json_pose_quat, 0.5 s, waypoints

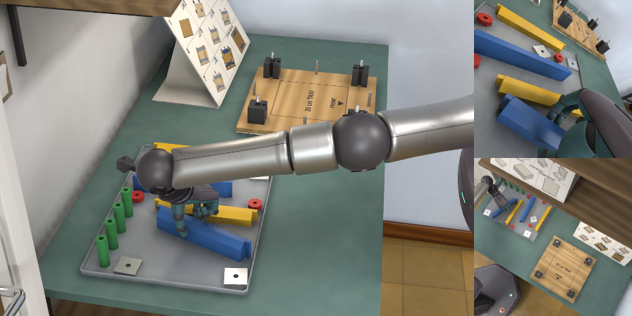R 675 104 841, 0 0 -100, -36 -93 0, 39, tips 15 20 124, 23 74 125, 6 74 126, -10 40 66, -22 39 60. Base. Camera 391 1155 1755, 15 -81 -57, -98 -18 0
{"arm": {"position": [0.675, 0.104, 0.841], "rotation": [0.001, -0.983, 0.181, -0.001], "gripper": 0.039, "thumb": [0.015, 0.020, 0.124], "index": [0.023, 0.074, 0.125], "middle": [0.006, 0.074, 0.126], "ring": [-0.010, 0.040, 0.066], "little": [-0.022, 0.039, 0.060]}, "base": [0.000, 0.000, 0.000]}

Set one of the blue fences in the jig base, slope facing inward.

{"arm": {"position": [0.675, 0.104, 0.835], "rotation": [0.000, -0.984, 0.176, 0.001], "gripper": 0.021, "thumb": [0.015, 0.031, 0.124], "index": [0.023, 0.062, 0.125], "middle": [0.006, 0.061, 0.125], "ring": [-0.010, 0.039, 0.066], "little": [-0.021, 0.039, 0.059]}}
